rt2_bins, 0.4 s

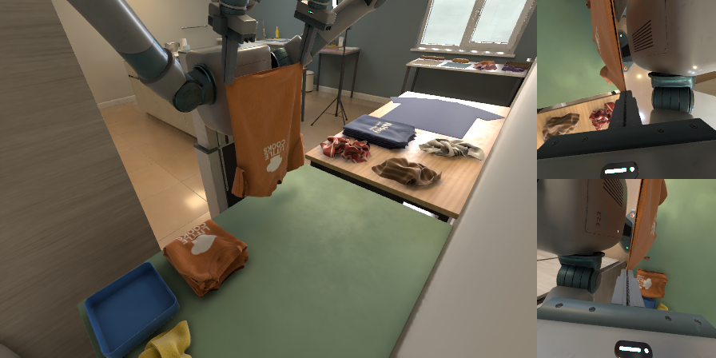R 236 -171 538, -31 0 -95, 95 0 -31, 2. L 235 173 538, -31 0 -95, -95 -1 31, 3. Base. Camera 841 -615 699, -59 57 -57, 71 70 -4

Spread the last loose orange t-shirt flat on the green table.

0 120 128 127 127 130 128 255 119 129 128 127 130 128 255 128 128 128
